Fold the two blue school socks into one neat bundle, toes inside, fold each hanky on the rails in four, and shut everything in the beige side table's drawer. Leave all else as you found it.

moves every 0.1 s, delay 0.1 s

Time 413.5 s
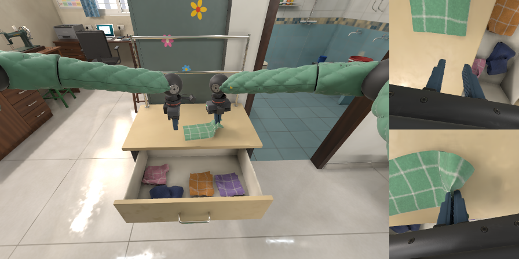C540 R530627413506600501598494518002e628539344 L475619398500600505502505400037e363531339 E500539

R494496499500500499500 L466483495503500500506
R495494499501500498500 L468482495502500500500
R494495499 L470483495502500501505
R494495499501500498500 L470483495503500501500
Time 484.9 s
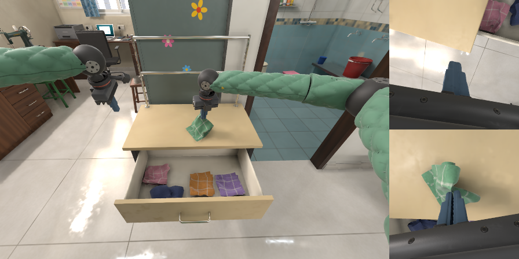C540 R510616413494598519597501523001e627553346 L419591390500597524502524403000e323528295 E500539

R488482483499506504500
R488484481500505504500
R489486481500505503500
R490488482499505503500e494496503
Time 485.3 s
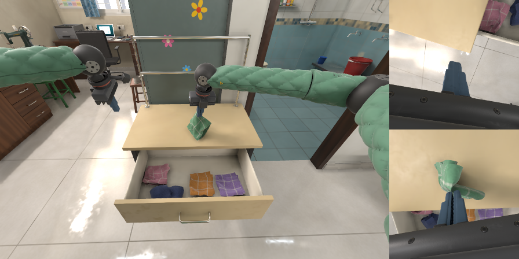C540 R505609406491598519599506514001e627552346 L419591390500597524502524403000e323528295 E500539

R492491485499504503500e494498503
R495493489
R498496494500501501500
hold
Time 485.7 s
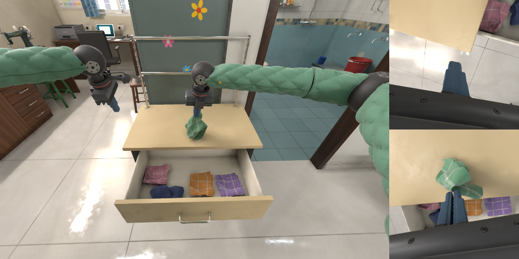C540 R502607401489598519599509510001e627551346 L419591390500597524502524403000e323529295 E500539

hold
hold
hold
hold
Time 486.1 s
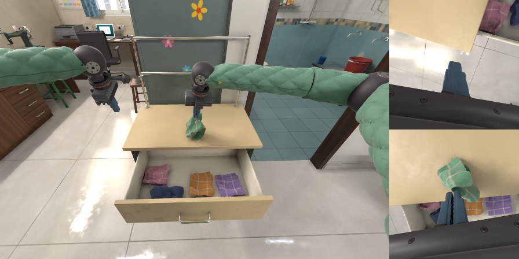C540 R502607401489598519599510509001e627551346 L419591390500597524502524403000e323529295 E500539

hold
R502499501
R503500504500499500500
R505502507500498500500
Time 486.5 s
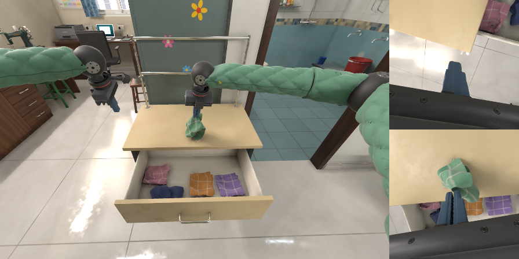C540 R502607401489598519599510509001e627551346 L419591390500597524502524403000e323529295 E500539

R507504510500497500500
R508505512500497500500
R509506513500496500500
R510507512501496500500
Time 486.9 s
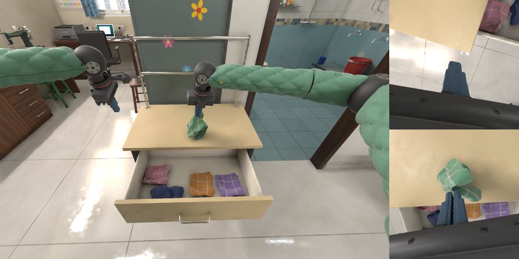C540 R504609406488598518599509514001e627553346 L419591390500597524502524403000e323529295 E500539

R510508512501496500500
R510508511500496500500
R510508510500496501500
R510509508500496501500
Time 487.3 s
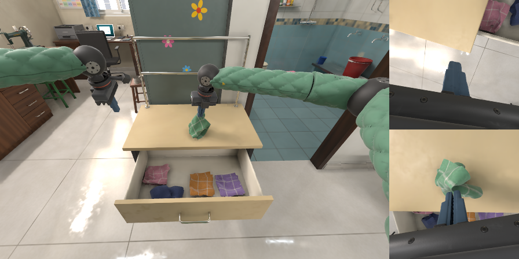C540 R508613411487598518598509520001e629555345 L419591390500597524502524403000e323529295 E500539

R510510506500496500500
R510510505500497500500
R510510505499497501500
R511511503
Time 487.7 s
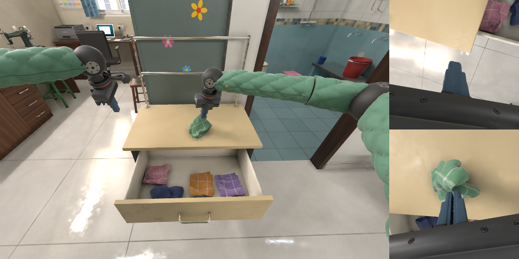C540 R512618414486598516596510525001e631558344 L419591390500597524502524403000e323529295 E500539

R511513502498498501500
R511514501498498501500
R510514502498497501500
R510513502498497501500
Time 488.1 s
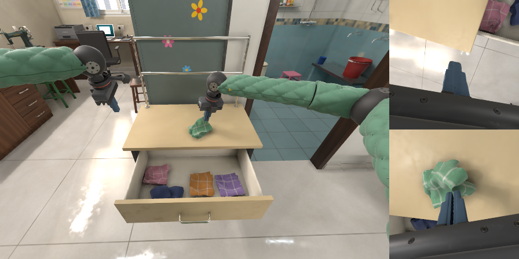C540 R516624416484598513595512527001e633562342 L419591390500597524502524403000e323529295 E500539

R510514502498498501500
R510514501
R511514502499499499500
R511514502498500498500
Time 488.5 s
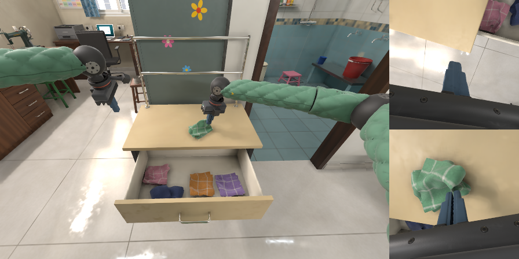C540 R520630417483598510594514530001e635565341 L419591390500597524502524403000e323529295 E500539

R510513502498500497500
R509513502499500497500
R507510502499500498500
R506507501
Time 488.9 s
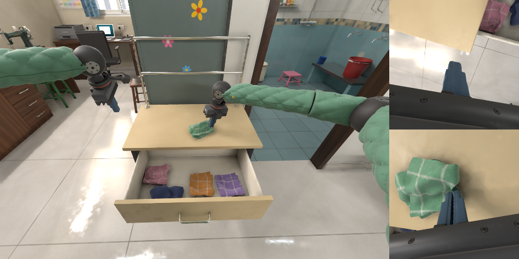C540 R524636418486599508595511530001e634567341 L419591390500597524502524403000e323529295 E500539

R505504500500500499508
R504502500500501497500
R502499500501501496518
R502498500501500497500
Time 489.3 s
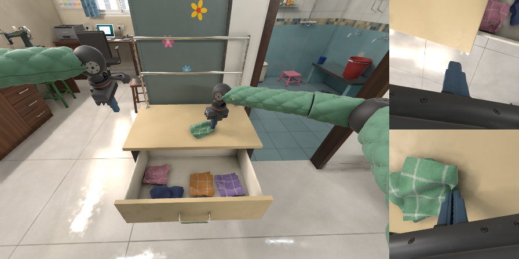C540 R525638419489599507595508529014e633567342 L419591390499597524502524403000e323529295 E500539

R503499499501500498510e494499504
R505499500e497499502
R505497500500500500508
R505494501
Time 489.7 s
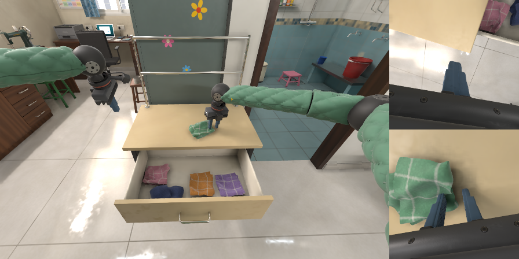C540 R527638419492599508596505529037e634565341 L419591390500597524502524403000e323528295 E500539

R504493500
R504488500
R503484500
R503479500
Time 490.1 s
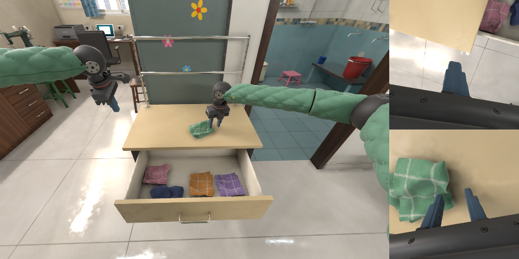C540 R528635419492599508596505529037e635563341 L419591390500597524502524403000e323529294 E500539

R502477499500500500503
R502478499
R501482499
R501488499
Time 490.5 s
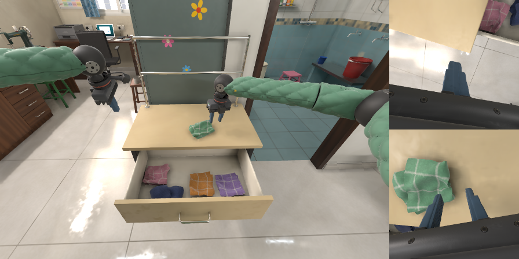C540 R529626419492599508596505529040e636560341 L419591390500597524502524403000e323529295 E500539

R501492499
hold
R500498499
hold
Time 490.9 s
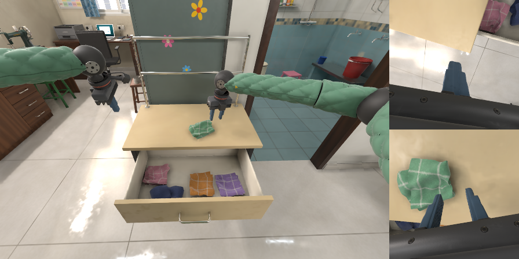C540 R529624419492599508596505529040e636559341 L419591390500597524502524403000e323529295 E500539

hold
R500498498500502500500
R499498498500505500500
R498499497499508500500
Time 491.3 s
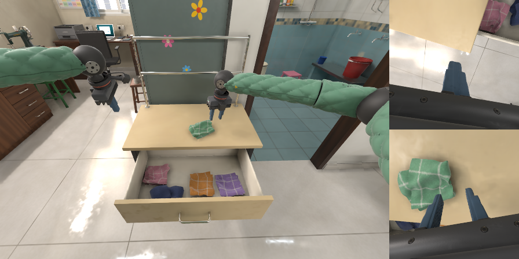C540 R528624419492599508596505527040e635559341 L419591390500597524502524403000e323529295 E500539

R497499496499511500497
R496499495499513500500
R495498495499515500500
R494498495498516500500
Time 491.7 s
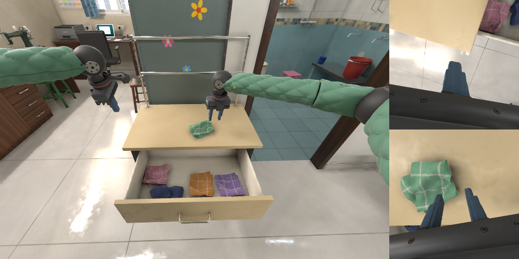C540 R526624418494599508599506511037e634559342 L419591390500597524502524403000e323529294 E500539

R494498495498516500500e489499507
R494499494499516500500
R494499494499517500500
R494498495498517500500
